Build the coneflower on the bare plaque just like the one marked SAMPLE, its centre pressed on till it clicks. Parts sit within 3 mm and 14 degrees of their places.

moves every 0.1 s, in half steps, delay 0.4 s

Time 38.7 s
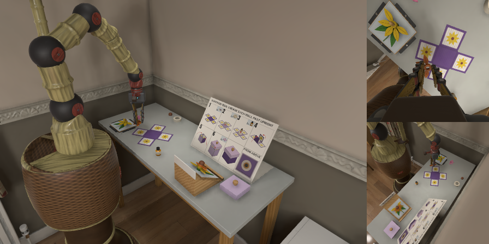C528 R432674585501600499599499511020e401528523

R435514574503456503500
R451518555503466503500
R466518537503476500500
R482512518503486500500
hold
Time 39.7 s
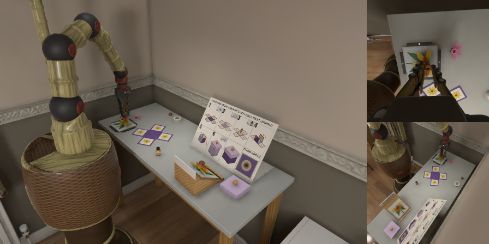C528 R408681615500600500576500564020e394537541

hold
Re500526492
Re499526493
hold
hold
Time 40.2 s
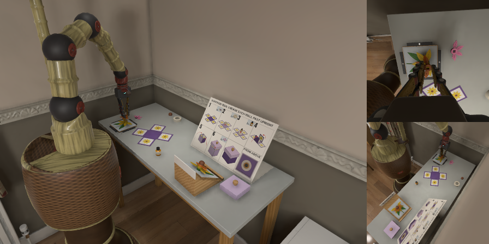C528 R408681615500600500576500564020e394537541

R497502494500498500500
R497506492
R497508492
R499506496
R499508496
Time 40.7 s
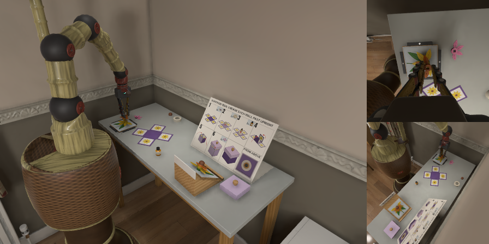C528 R408681615500600500576500564020e394539540

R497510497
R497516497
R499518499
R500516497
R500508497
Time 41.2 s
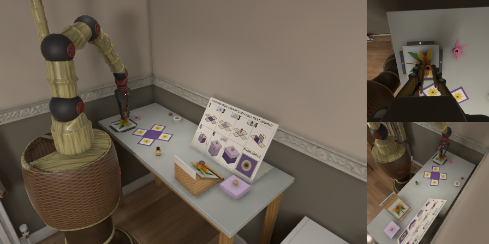C528 R408684614500600500576500565020e394540541

hold
hold
hold
hold
R499496499500500500517
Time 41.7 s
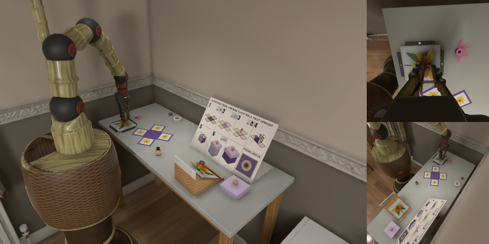C528 R408688614500600500576500565020e394542542

hold
hold
hold
hold
hold
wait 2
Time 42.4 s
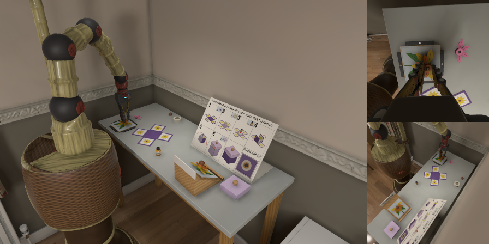C528 R408688614500600500576500565022e394542542

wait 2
R500474497500500500505
R506452500503504500500e500486483
R534448517510524499500e511486480
R564462529516544499500
R586476544530554498500
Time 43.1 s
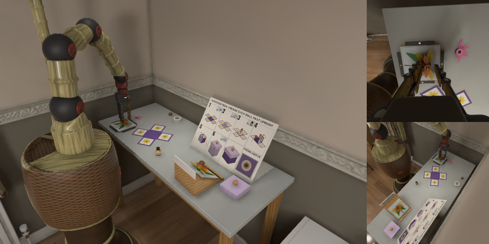C528 R407688614500600500576500565037e394542542

R592492549542556500500
R592498546548556500500
R594496548548554503500
R598494549541556504500
R601496549528558506500
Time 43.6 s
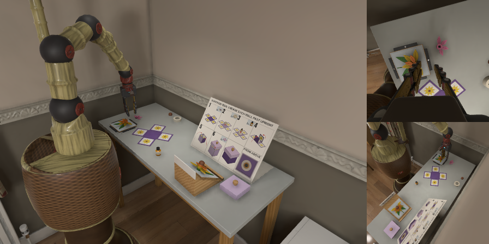C528 R422678621503599516592491538037e399539535

R602496551510560513500
R601498549493558518500
R599498545479556521500
R591498539469556523500
R582500534470552521500
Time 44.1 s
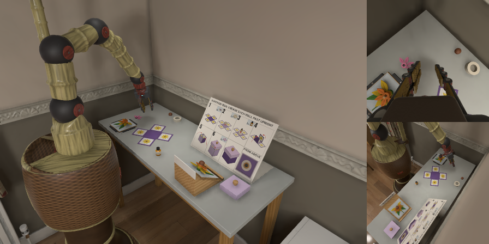C528 R447678634514589543598492485042e409543538

R574506531475548517500
R557518522482540510500
R535528515490534504500
R514526506496522501500
R504508501
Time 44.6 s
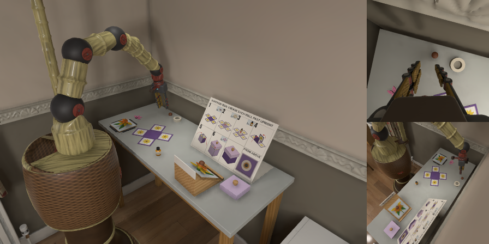C528 R472680645509598516580502440042e424558557

hold
hold
R500500497
R499512499
R499522499501500499500
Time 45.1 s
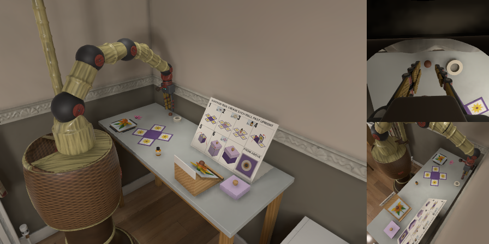C528 R479685649507600506566500425042e428566562

R499528499
R500528500
R499526499
R499518499503500500475
R499508496
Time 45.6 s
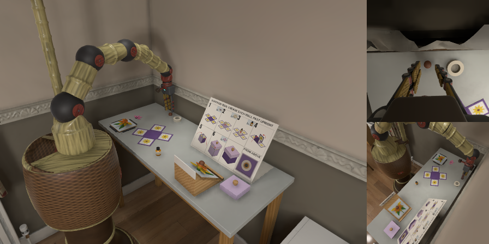C528 R479689649508599507566500425042e428569563

R499502496500500500500
hold
R499496499
hold
hold
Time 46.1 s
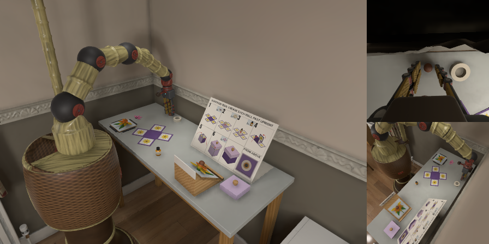C528 R479695649508599508566501425042e429572564

hold
hold
R497496497500500500490
hold
R499496496
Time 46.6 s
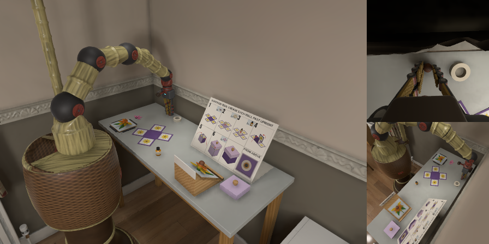C528 R479695649508599507566500425025e429572564

R499496496
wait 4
R497472497
R494446494
R482420490
R460418478
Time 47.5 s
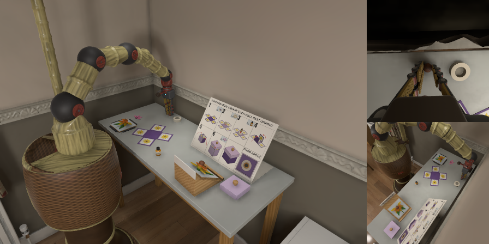C528 R479695649508599507566500425025e429572564

R433438465
R408466454
R395488447
R395492447
R397496445
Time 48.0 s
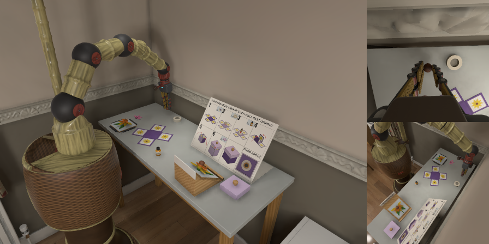C528 R471679645508599508566501425025e423557558

R397498445
R395498447
R395496447
R395496447
R398496447
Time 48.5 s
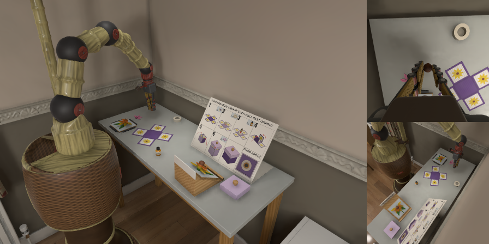C528 R444678632508599508566500425025e409544549

R404500449
R412502455
R432510466
R453516476
R477514486
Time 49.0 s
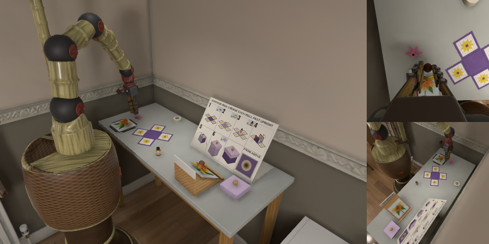C528 R420678620508599508566500425025e398537541

R493502496e497510497
Re500508500
hold
hold
R499498499
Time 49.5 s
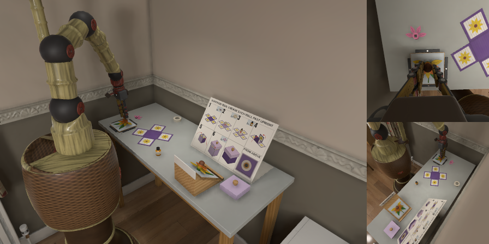C528 R407681614508599507566500425025e391535538

R497502500500500497500
R499504499
R499504499
R500506497
R500508497
